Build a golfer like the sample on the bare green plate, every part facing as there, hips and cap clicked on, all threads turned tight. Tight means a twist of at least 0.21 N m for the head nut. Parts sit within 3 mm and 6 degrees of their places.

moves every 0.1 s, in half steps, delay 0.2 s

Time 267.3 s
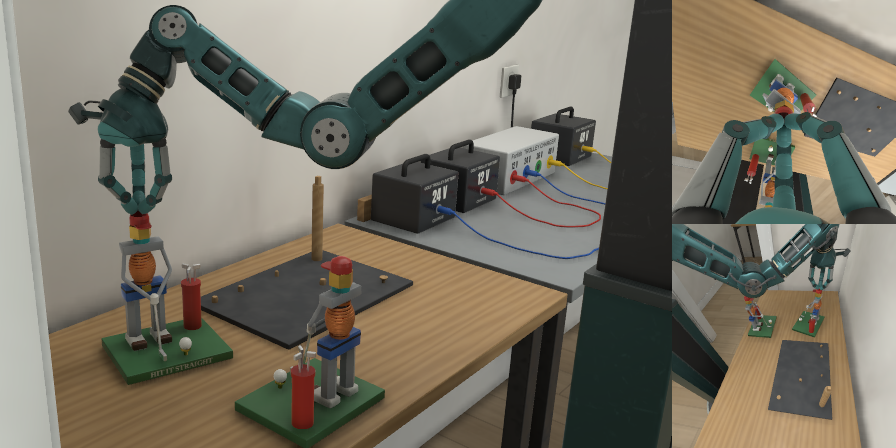C519 R428592525499600500577501564003t500490653i509505652m492505652e499563520

R498526499
R497526500
R497526500
hold
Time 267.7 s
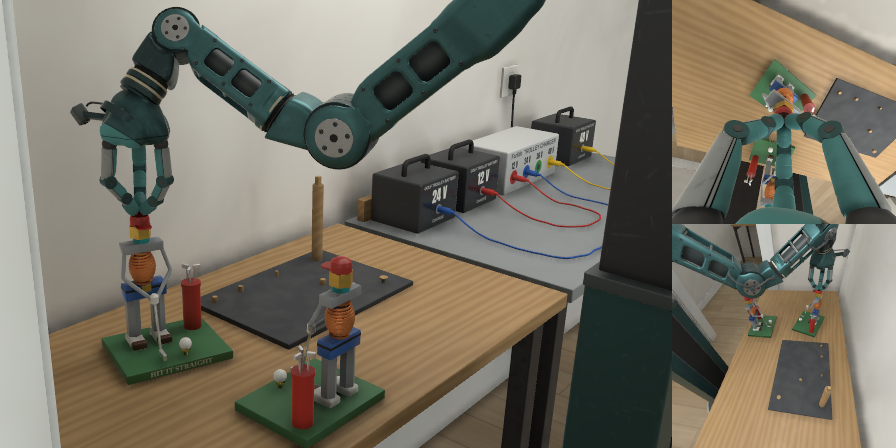C519 R428593525498600500577501564003t500490653i509505652m492505652e500564520

Rm500500502
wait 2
R497516500t500494500i505503500m493504502
R497506500t500488500i511507500m487508502
R497496500t500484500i518510500m479512502
R497482500t500499500i502501500m492505501
R503470500t500499500i501500500m499501499
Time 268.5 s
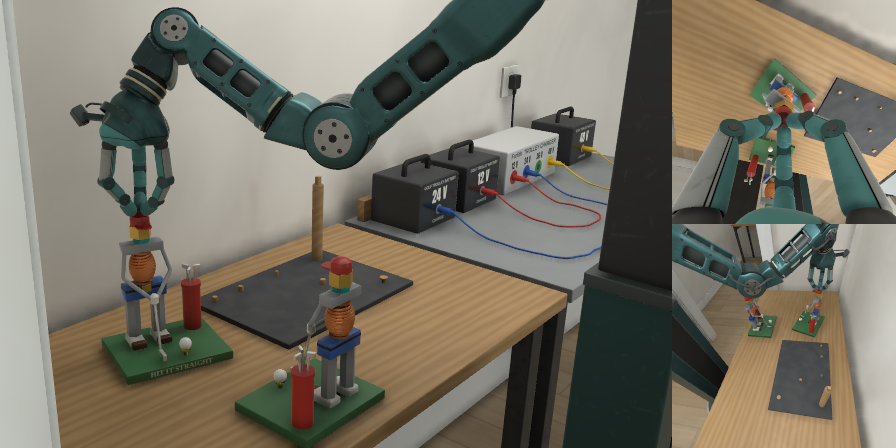C519 R428593525500600500577500564013t500484653i513508652m488507653e499564520

R504466498500500503500t500495500i502501500m499500499
R499464494501502508500t500487500i510506500m493504499
R492466490502504514500t500484500i514508500m488507500
R489472485503506524500t500483500i515509500m486508500
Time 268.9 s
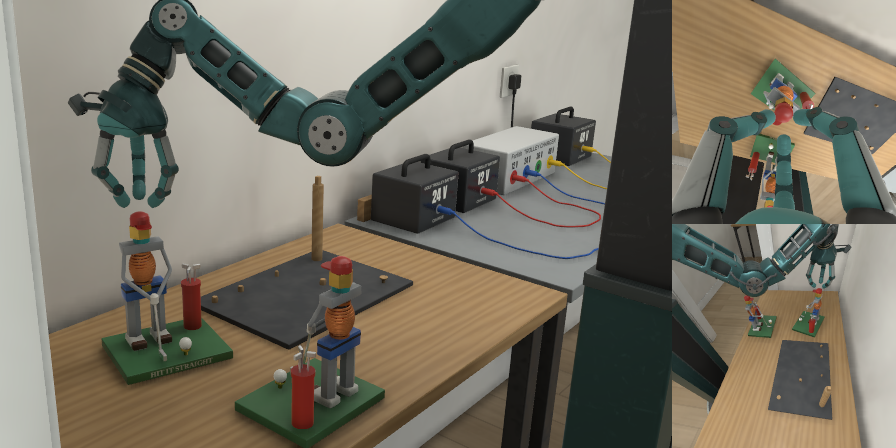C519 R428588524499600500577501564030t500477653i520511652m478513653e498562520

R487476481504506532500t500483500i516509500m485509500
R489480478505508535500
R487484476504508537500m493504500
R486490475504508537500
